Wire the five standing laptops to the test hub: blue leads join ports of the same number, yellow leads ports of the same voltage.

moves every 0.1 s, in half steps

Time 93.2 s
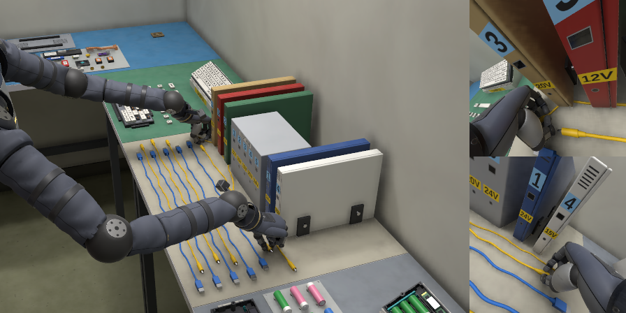C530 R525743553502599516591491541000t515538624i516557626m507543567r490541559l479540554e442684484 L476748698510600501441507420000t518463605i519446607m507457565r491459557l479461552e378684672

L498506501t501490496i502509495m500499499
L498502501m500499499r499499499
L496500502i502510495m500499499r500498499l500499499
L494498501500498500500t501491496
L492496502500496500500i502510494l500499499
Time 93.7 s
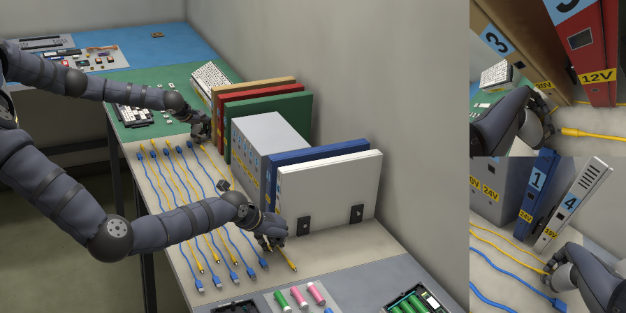C530 R525743553502599516591492541000t515538624i516557626m507543567r490541559l479540554e442684483 L476748698509600501441506420000t518462605i519447608m507455563r490457556l478459551e378684673

R501500502 L487496504500494500500
L483498506500494500500
R498500501 L484498508
L484498508
Lt499493496i502508495l500500501
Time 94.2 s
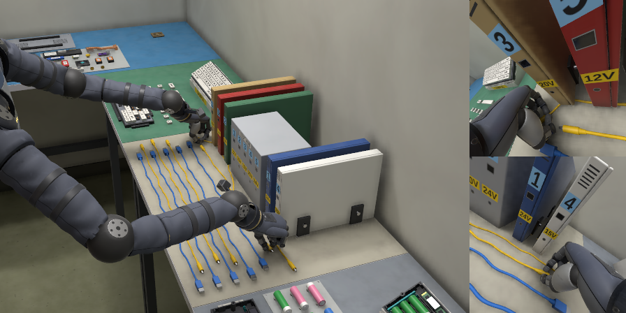C530 R525743553502599516591492541000t515538625i516557626m507543567r490541559l479540554e442684484 L475748697510600501443506418000t520462606i519447608m507455563r490457556l478458551e376685673

Lm500501501r500501501
hold
Lt498491495i500510495
L490500507i499510494
L487500506t498490494i500511493
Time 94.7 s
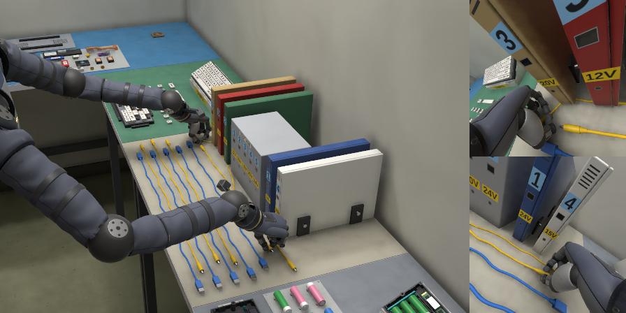C530 R525743553502599516591492541000t515538624i516557626m507543567r490541559l479540554e442684484 L474748698510600501443506418000t521462607i520446608m507456564r490458557l478458552e376685674

L486500507500498500500t498489494i501512493
L486500507t499489493
L484500508501498502500t499488493i501513492
L482500509t499487492i502514491l501500500
L482502509500496500500
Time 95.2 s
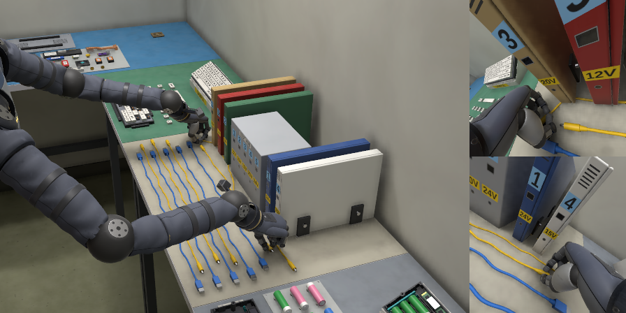C530 R525743553502599516591492541000t515538625i516557626m507543567r490541559l479540554e442684484 L474747697509600501444506418000t522461607i519446608m507456564r490458557l478458552e375685674

L480502510
L480502510t497487491i503515491m500499499r500499499
L479502511503498501500
L477502512
Rt502508498 L477502512501496502500
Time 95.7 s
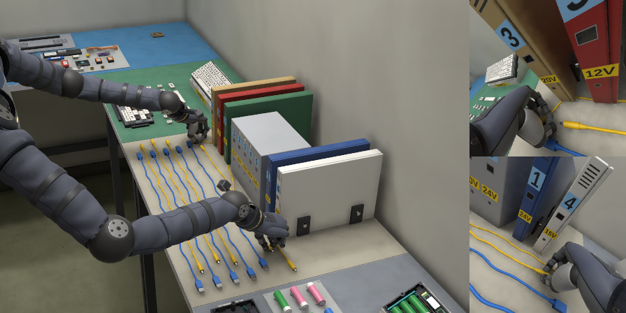C530 R525743553502599516591492541000t515538625i516557626m507543567r490541559l479540554e442684483 L473748697510599502445507417000t522461607i519446609m507455563r490457556l478458551e374685674

L475502513
L475502513
L473502513501496502500
L473502513
L472502516501496502500
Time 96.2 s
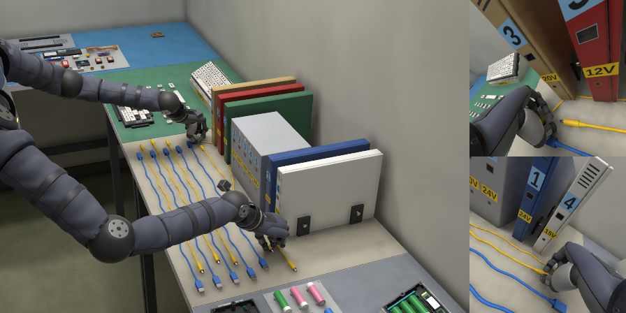C530 R525743553502599516591492541000t515538625i516557626m507543567r490541559l479540554e442684483 L472747696510599501446507416000t522461607i519446609m507455563r490457556l478458551e373685674

L472502516
L472502516
L472502516
hold
hold
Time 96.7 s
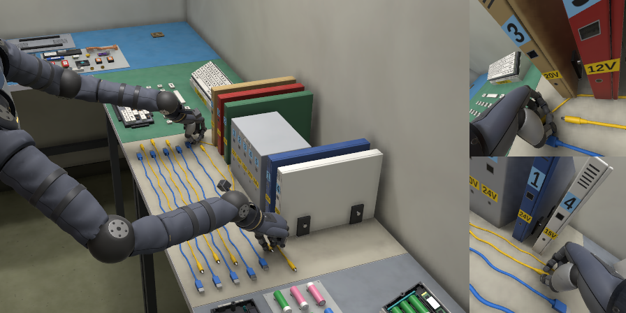C530 R525743553502599516591492541000t515538625i516557626m507543567r490541559l479540554e442684484 L470747696510599501447506416000t522461607i519446609m507455563r490457556l478458551e372686675

hold
L479500517506498508500
L477496516509500513500
R496500500 L478494513508502516500
R496500502 L478494513508502516500
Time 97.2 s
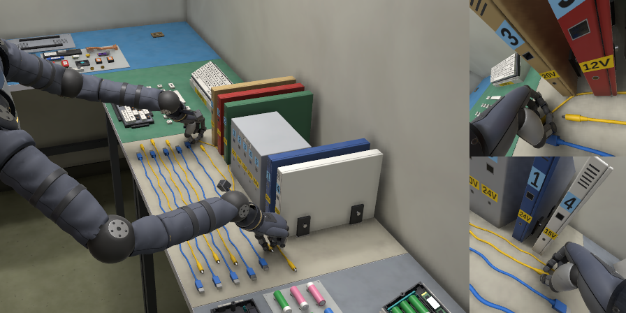C530 R525743553502599517591492541000t515538625i516557626m507543567r490541559l479540554e442684483 L470747696503600505445506417000t522461607i519447609m507455563r490457556l478458551e374685674

L478494513507502514500
L479492513506502513500
R498500501 L485492510508502512500
R498500501 L485494510508500512500
L483496511508500512500
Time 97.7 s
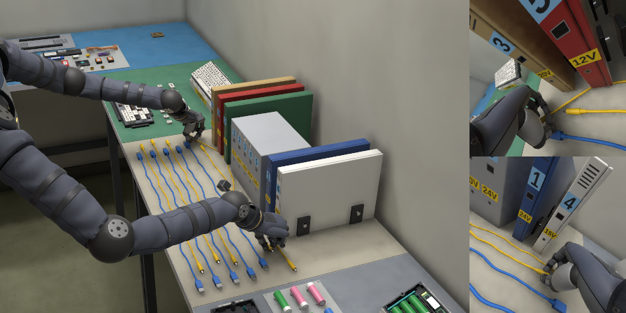C530 R525743553502599517591492541000t515538625i516557626m507543567r490541559l479540554e442684484 L468745695492599511442505419000t521462607i519447609m507455563r490457556l478458551e376683674

L482496509508500512500
L482494509507500510500
L480494510507500510500
L480496510507498510500
L479496511509498509500
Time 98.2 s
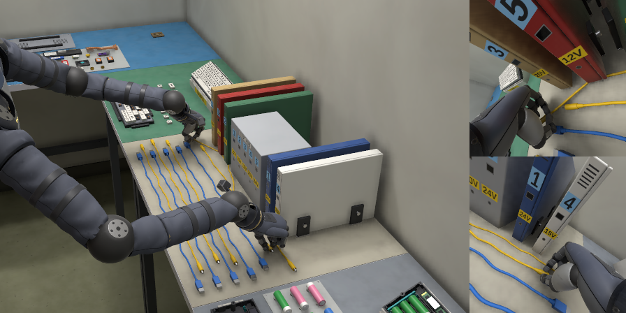C530 R525743553502599517591492541000t515538625i516557626m507543567r490541559l479540554e442684483 L466744694484597517440504420000t521462607i519447609m507455563r490457556l478458551e379683673

R496500502 L477496512509498509500
L477498512507498510500
R496500502 L477498512507496510500
L475496513506496508500
Rt500508497 L475496513505496506500
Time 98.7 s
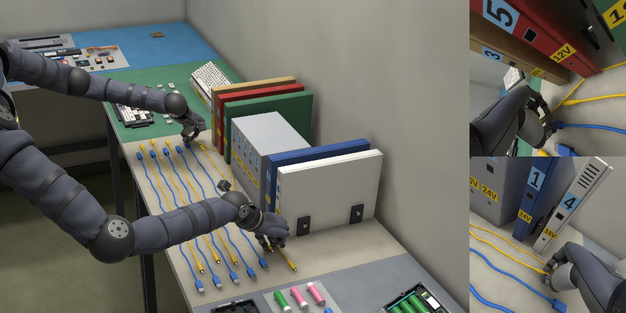C530 R525743553502599517591492541000t515538625i516557626m507543567r490541559l479540554e442684483 L465743692477595523440505420000t521462607i519447609m507455563r490457556l478458551e381683672

L473498513505496506500e498492510
L473498513506494508500e497492508
L474498515
L473500518503496505500
hold
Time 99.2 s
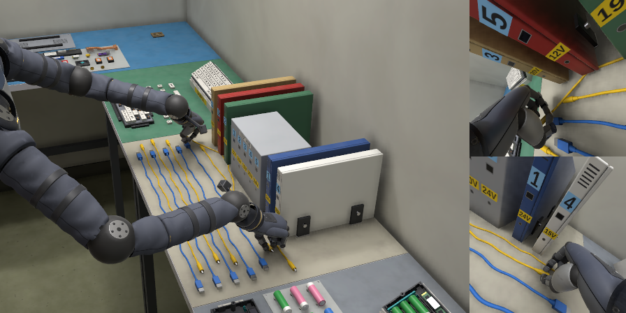C530 R525743553502599517591492541000t515538624i516557626m507543567r490541559l479540554e442684483 L463742691473593525441505420000t521462607i519447609m507455563r490457556l478458551e382682671

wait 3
L476500519
hold
L477500521
hold
hold
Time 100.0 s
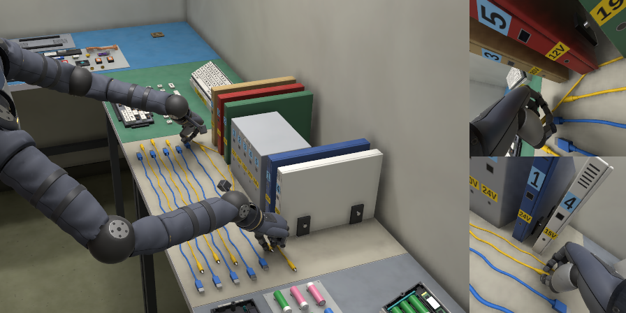C530 R525743553502599517591492541000t515538624i516557626m507543567r490541559l479540554e442684483 L463742691473593525441505420000t521462607i519447609m507455563r490457556l478458551e382682671

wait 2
L474500515501494502500
L470498513501492502500
L470498511504492503500
L470498508504494503500
L474500506502494504500
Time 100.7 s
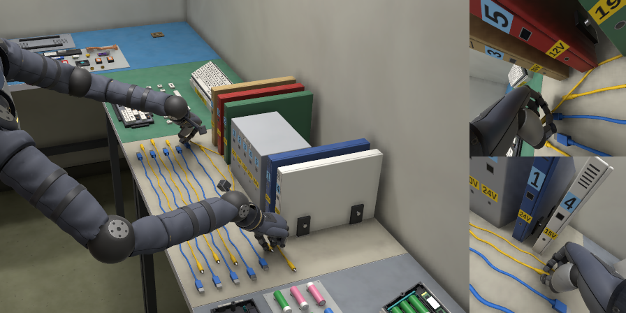C530 R525743553502599517591492541000t515538624i516557626m507543567r490541559l479540554e442684484 L462742689472593525443505418000t521462607i519447609m507455563r490457556l478458551e382682671

L474500506502492504500
R496500500 L474500506501492502500
L476498505501494502500
L483498502501494502500
R498500501 L483498502
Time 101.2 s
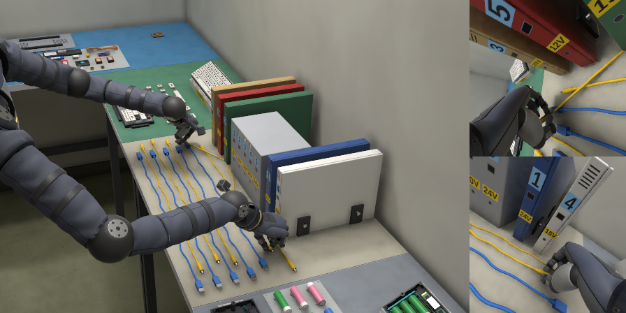C530 R525743553502599516591491541000t515538624i516557626m507543567r490541559l479540554e442684484 L459742687469592524447504415000t520462607i519447609m507455563r490457556l478458551e381683671

L481498503502496504500
L479498504
L479498504504496503500
L478498504504496503500
L476498505502496504500
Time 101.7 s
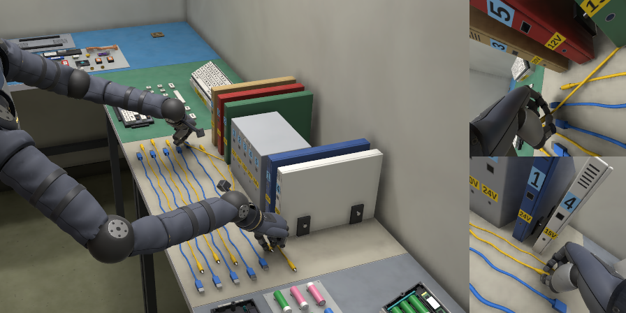C530 R525743553502599517591492541000t515538624i516557626m507543567r490541559l479540554e442684483 L457741685468591525449505414000t520462606i519447609m507455563r490457556l478458551e381684670

L476498505502496504500
R496500502 L474498506502496504500
L472500507502496504500
L472500507
L472500507
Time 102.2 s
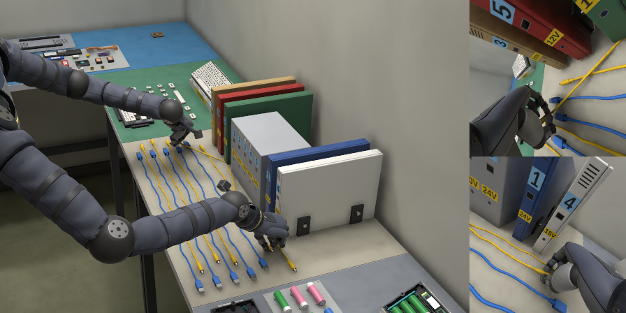C530 R525743553502599517591492541000t515538624i516557626m507543567r490541559l479540554e442684483 L454741683466591525450505414000t520462606i519447609m507455563r490457556l478458551e380684671

L472498507502498504500
L478498504
L479498504
R499500498 L484498499
R499500498 L491498491500500500500
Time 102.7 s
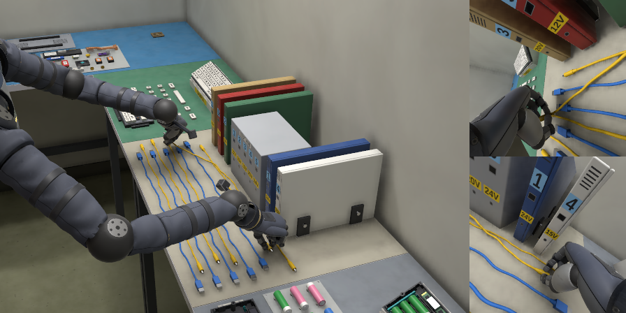C530 R525743554502599516591491541000t515538624i516557626m507543567r490541559l479540554e442684484 L449740683464590525451505413000t518462606i519447609m507455563r490457556l478458551e377685672

R501500497 L495498489
L494498492
L490498494
hold
hold
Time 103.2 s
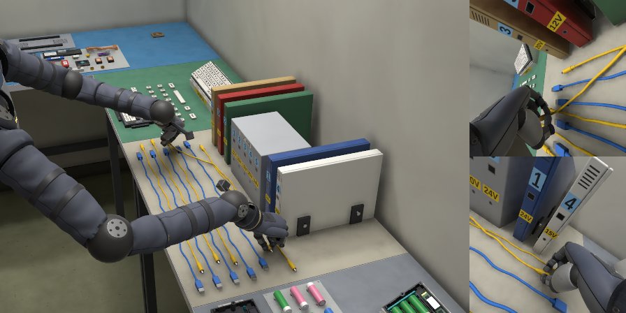C530 R525743553502599516591492541000t515538624i516557626m507543567r490541559l479540554e442684483 L447740681464590525451505413000t518462606i519447609m507455563r490457556l478458551e376685673

L500500500
R500500500
hold
hold
R501500502
hold
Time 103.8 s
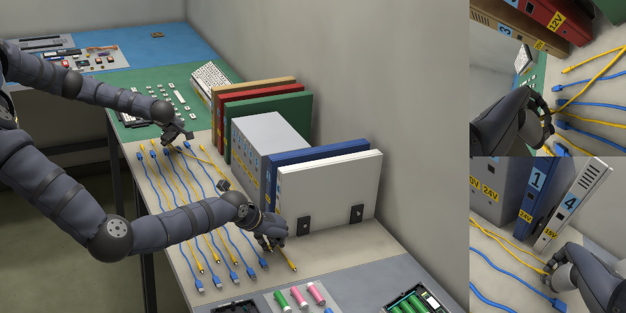C530 R525743553502599516591492541000t515538624i516557626m507543567r490541559l479540554e442684483 L447740681464590525451505413000t518462606i519447609m507455563r490457556l478458551e376685673

R499500503 L498500501
hold
hold
hold
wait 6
R499500498
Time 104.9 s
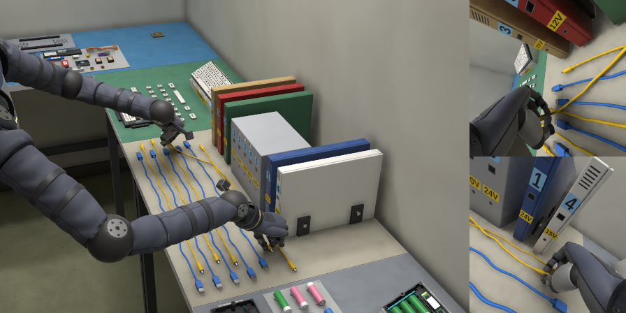C530 R525743553502599516591491541000t515538624i516557626m507543567r490541559l479540554e442684484 L447740681464590525451505413000t517462606i519447609m507455563r490457556l478458551e376685673

hold
hold
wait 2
L502500499
hold
hold
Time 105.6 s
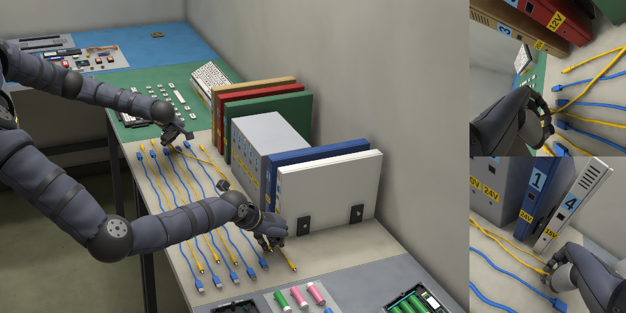C530 R525743553502599516591491541000t515538624i516557626m507543567r490541559l479540554e442684483 L447740681464590525451505413000t517462606i519447609m507455563r490457556l478458551e376685673

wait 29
Rt501507498
hold
hold
hold
hold
hold
hold
hold
hold
hold
hold
hold
hold
hold
hold
hold
hold
R500498500 L503498505500506500500
R500496500 L507496514499514498500
R497490499500502500500 L514494524496526497500
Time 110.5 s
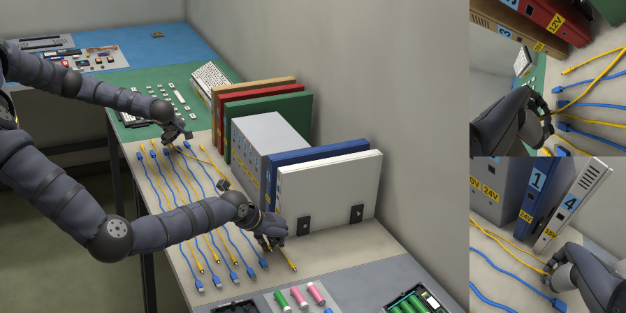C530 R525743553502599516591492541000t515538624i516557626m507543567r490541559l479540554e442684483 L448740683466590527446505416000t517462606i519447609m507455563r490457556l478458551e375685674

R497486499 L518494531496534496500
R497488499 L520494535495536494500
R497488499497502499500 L522496536493538495500e471474530
R495488498 L526498534494538496500
R491490500498504501500 L529502535493538495500
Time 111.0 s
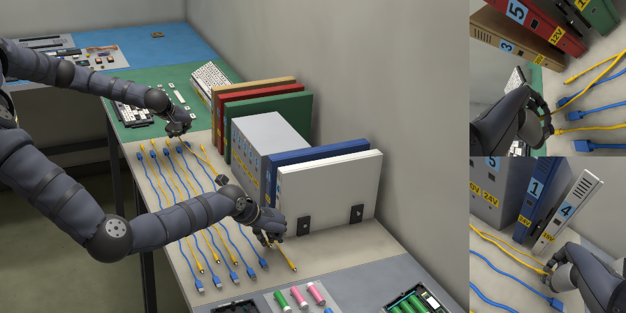C530 R524739553503599515591492540000t515538624i516557626m507543567r490541559l479540554e442683482 L455739692479593531421503439000t517462606i519447609m507455563r490457556l478458551e368679681

R488492499496504502500 L530506534491538496500
R488492499497504499500 L532508533489536496500
R490502498497504499500 L527516527487532497500
R491512500 L520524521487528497500
R496520500 L512528514490520498500
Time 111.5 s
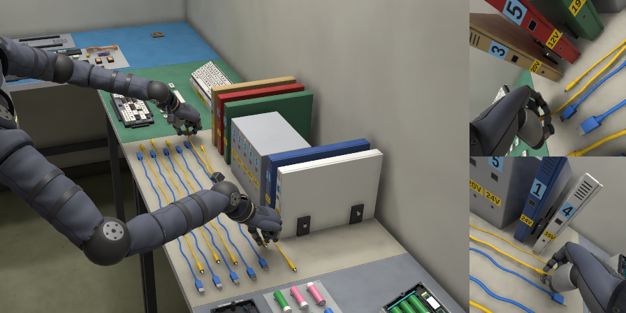C530 R521739553503599513593493537000t515538624i516557626m507543567r490541559l479540554e441684481 L463743700491596526406500467000t517462606i519447609m507455563r490457556l478458551e366676684

R497522499 L506530508493510499500
R499518498 L501524502
R499512498 L498514501499502498500
hold
hold
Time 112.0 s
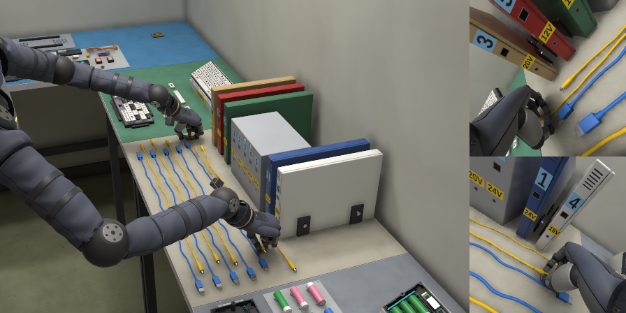C530 R521743553503599513593492537000t515538624i516557626m507543567r490541559l479540554e440685481 L464747700494597524404501472000t517462606i519447609m507455563r490457556l478458551e366678683

L500504500
hold
hold
hold
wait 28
Rt499507498i501492497
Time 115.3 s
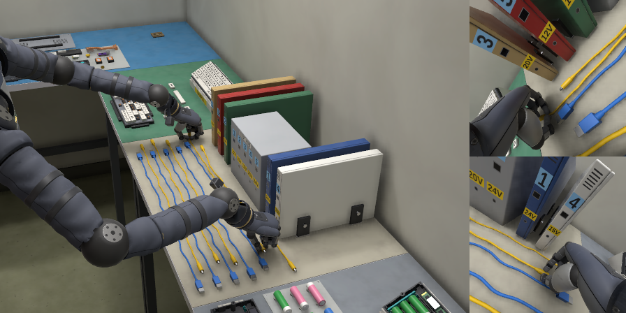C530 R521743553503599513593493537000t515538624i516557626m507543567r490541559l479540554e440685481 L464747700494597524404501472000t517462606i519447609m507455563r490457556l478458551e366678683

hold
hold
hold
hold
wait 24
R502500499t499505498i501495498 L500502500i503515490l500500499
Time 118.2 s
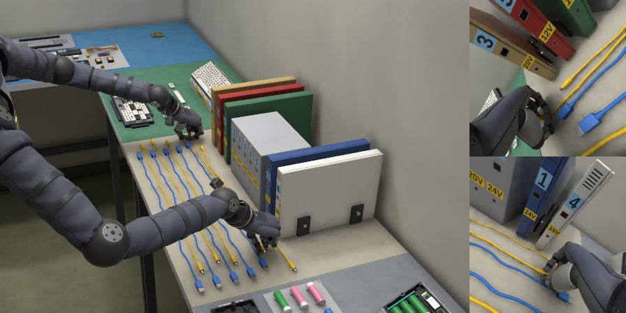C530 R521743553503599513593493537000t515538624i516557625m507543567r490541559l479540554e440685481 L464747700494597524404501472000t517462606i519447609m507455563r490457556l478458551e366678683

Rt500502499i501498499 L500500500t502491494i502509492m500501502r499501501l500500501
R502498499t500499500i500501500 L500498500t501500500i500499497m499500506r500501503l501501504
R500492500t500498500i499502500 L500494500t501506501i499491499m499501509r500502508l500501505
R500484500t500497500i499503500 L500486500t500508502i499490499m500501505r500502508l500501504
R498478501t500496500m500500501r500500501 L497478499t500508501i499491500m500500502
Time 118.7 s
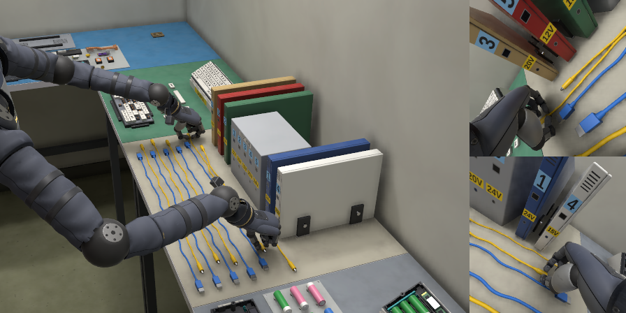C530 R521741552503599513593493537000t515536624i516559625m507544567r490541559l479540554e440685481 L464746700493597524404500472003t518466607i518440608m506456571r490459563l478460556e366677683

R498474501t500496500m500499503r500500502l500500502 L494474496t500504500i500497500m500500502r500501503l500500502
R496470502m500499504r500499504l500500503 L487470497t500501499m500501503
R496470500i500501500m500499504r500499504l500500503 L485472496t500499499i500501500m500500503l500500502
R495474498r500500504 L487476496m500500502
R495482498m500500502r500500502l500500502 L489482496l501501502
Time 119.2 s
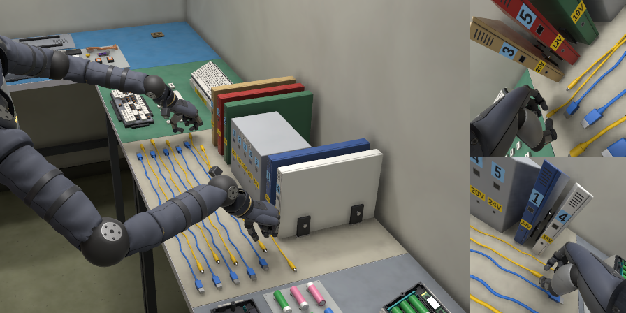C530 R520734552503599513593493537005t515532624i516561625m507542571r491540564l478540557e441683479 L461739700494597524404501472008t517469606i518436608m506457574r490460566l478460558e362674686

R497488499m499501502r500500502 L494488496
hold
Rl501499501
Rm500501501 L500500500
hold
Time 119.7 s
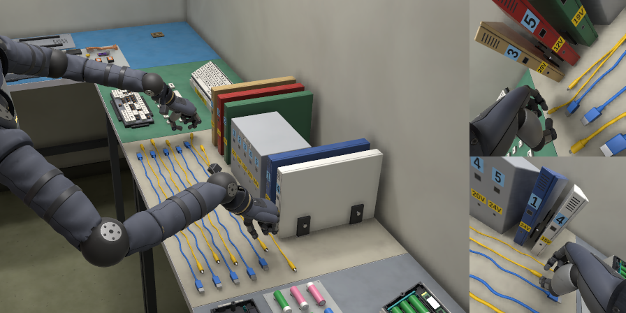C530 R519733552503599513593493537005t515532624i516561625m506543573r491540566l479539559e441682478 L460737699493597524404500472008t518469606i518436608m506457574r490460566l479461560e361674687

hold
hold
hold
hold
Lt500503504i499496506
Lt500514514i497483515
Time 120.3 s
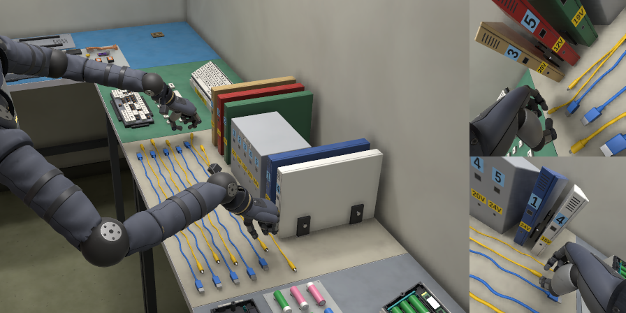C530 R519733552503599513593493537006t515532624i516561625m506544574r491540566l479539559e441682478 L460737699493597524404500472009t517469607i518436609m506457574r490460566l479461560e361674687

Lt501527518i496468516
Lt501536513i499464509
Lt498528504
Lt497517499
Lt497508498
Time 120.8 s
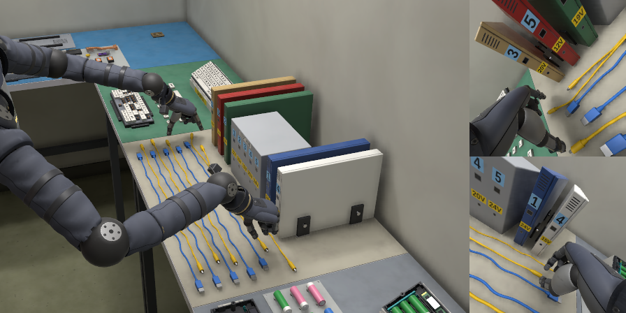C530 R519733552503599513593493537006t515532624i516561625m506544574r491540566l479539559e441682478 L460737699493597524404500472068t516509624i515395624m506456574r490460566l479461560e361674687

hold
Rt500499500i500501500 Lt500492501i500504501
R500500500497500499500 L500498500501500502500t500484501i500511501
R500500500493500499500 L500496500503500501500t500484501i500512501
R500500504489500496500 L501494497507502501500t500488500i500510500
R499500507486500494500 L499496498510504502500t500487500i500510500e504494503
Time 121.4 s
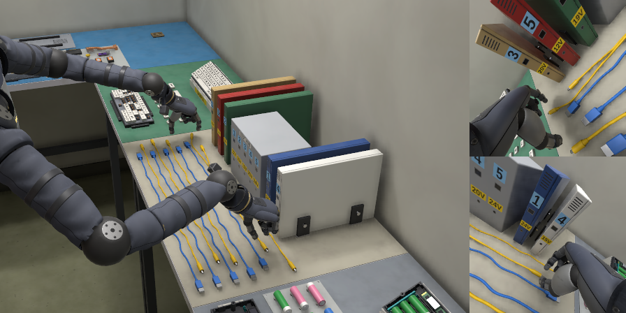C530 R520733552504600508593493537007t515531624i516562625m506544574r491540566l479539559e441682479 L460736699493596526404500472048t515495624i515408625m506456574r490460566l479461560e361674687

R499500507481500494500 L499496498513504503500t500486500i500512500
R501500506476502492500 L499496498517504503500t500486500i500511500
R499502507473502491500 L501496497520506504500t500489500i500511500
R500502509470500490500e515494530 L499496498520506504500t500492500i500512500
R500502509468500489500e517494534 L501496497520508504500t500492500i500512500
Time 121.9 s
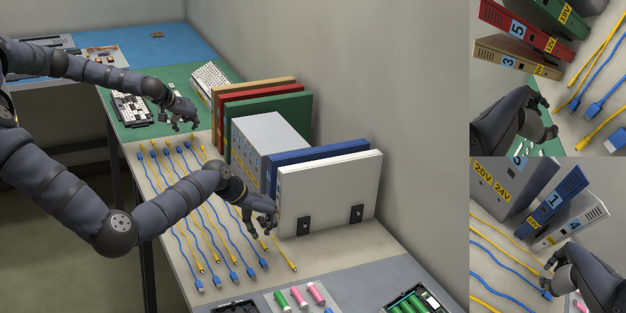C530 R520733553512598485592495538007t515531624i516562625m506544574r491540566l479539559e444682486 L460735699492591542403502477022t515477624i515425626m506456574r490460566l479461560e363673687

R501502511466500490500 L499498498522508504500t500492500i500512500
R500504509466500490500 L501498497524508504500t500495499i500507499m500500499l500500499
R500504509465502488500 L504500498524508504500t500499500i500504500m500500501l500501500
R500506509465502488500 L506502499522508504500t500497499i500506499m499500500
R501504511465500488500 L507502501522506504500t501488497i502514496m500500498r500499498l500500498
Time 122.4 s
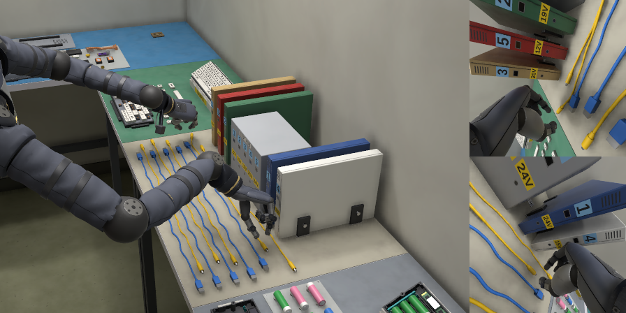C530 R520734555521587455592497538007t515531624i516562625m506544574r491540566l479539559e447682498 L461734699492579561401502485009t515471624i516437626m506457574r490460566l479461559e365675685

R500506509468500489500 L511502504522506504500t500498499i500503499m500500499r500499500l500499500
R500506509470500490500 L513502503521506505500t500492498i501507498m500500498r500500499l500499499
R501504506472500489500 L513502503520506504500t499505502i498492502m500500502r500500501l500500501
R501504506475500490500 L513502503517506503500
R500504504479500493500 L511502504514504502500
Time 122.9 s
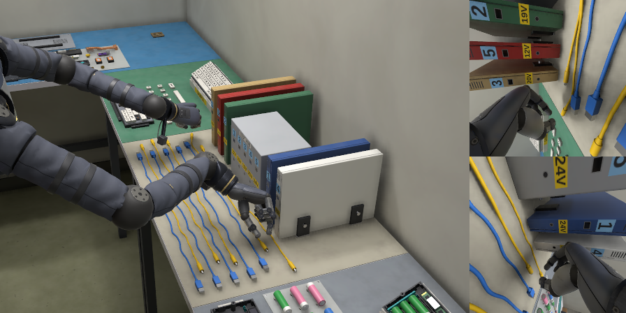C530 R521734556529568433592499539007t515531624i516562625m506544574r491540566l479539559e448683509 L464734701493566575400500491003t515466624i516441624m506456574r490460565l478461559e369677682

R500504504482500496500 L509502504512504501500
R499502503487500497500 L507502501507504501500
R499500503492500497500 L503500501505502502500
hold
hold
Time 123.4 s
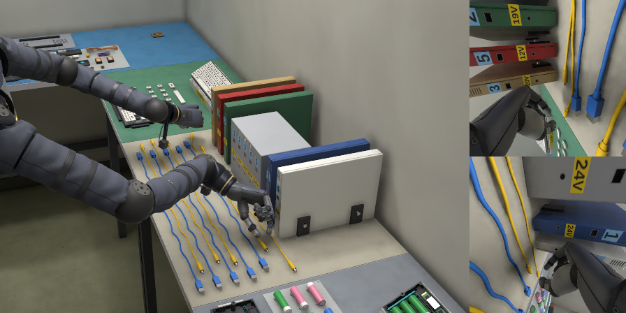C530 R521734557531560426592500539007t515531624i516562625m506544574r491540566l479539559e448683514 L466735702494560580400500493006t515469624i515438625m506456575r490459566l478461559e371678681

hold
R502508499 L500506500
R502516499 L501516502
R501526497503500501500 L501526502500502500500e504504496
R502532499 L501532502
R502532499 L500530500
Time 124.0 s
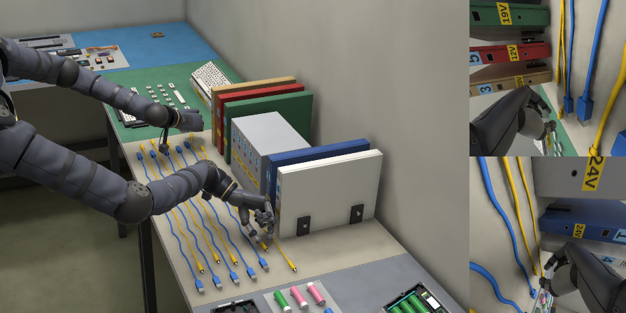C530 R522740556530561426592500538007t515531624i516562625m506544574r491540566l479539559e447685515 L466740702495560580400500494006t515469624i515438625m506456575r490459566l478461559e372679680

R500526500e497502508 L500526500
R499518498 L500516500
R500510500 L500510500
R498506501 L500506500
hold
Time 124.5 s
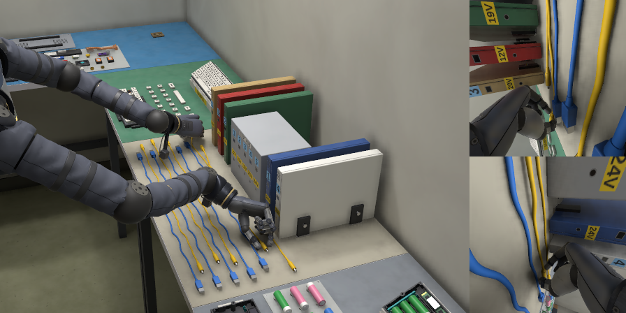C530 R522744556531561427592500538007t515531624i516562625m506544574r491540566l479539559e446686517 L466744702495560580400500494006t515469624i515438625m506456575r490459566l478461559e372681678

hold
hold
R500504500t500505500i500496500 L500504500t500494500i500503501
R500508500 L500506500
Rt500505500i500495500 Li500504500
Rt501505500i501494500 L498508501500500500500t500495500i501507500
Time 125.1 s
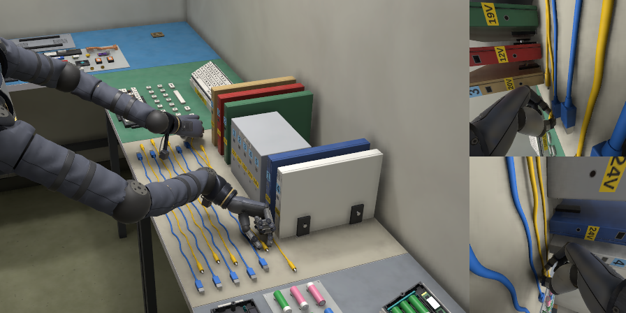C530 R522744556531560427592500539003t515535624i515561626m506544574r491540566l479539559e446686517 L466744702495560580400500494001t515464625i515440626m506456575r490459566l478461559e372681678

Rt500505500i501493500 Lt501500500i501508499
Rt501500500i501492499 Lt501497499i501505498m500500499
Rt501502499i501494498 Lt501492497i501509496m500500497r500500498l501500499
Rt501507498i502490497m500500499r499500499l500500499 Lt501489496i502512495r500500497l501500497
Rt501512496i502486495m500500497r500500497l500500497 Lm500500497
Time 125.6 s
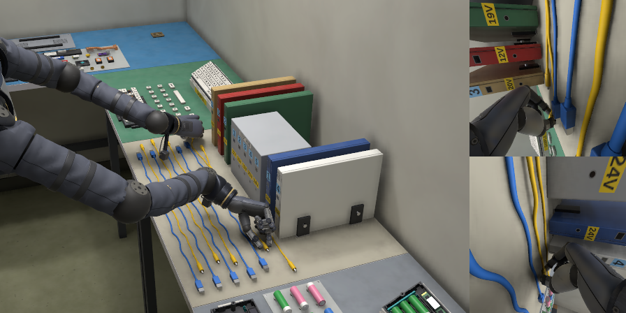C530 R522744557531560427592499539000t515537625i515559627m506544574r490540566l479539559e446686517 L466744702496560580400501494000t515462624i516441626m506456573r490459564l479461558e372681678

Lm500500497r500500497
Ri503485495m500500497r500500497 Lm500500497r500500497l501500498
Rt502509497m500500497r500500497l501501498 L498506501m500500497l501499498
R498502496m500500497l501501498 L498502501m500500497r500500497l500500498
R498494496m500500497r500500497l501501498 L496494500m500500497l500500498
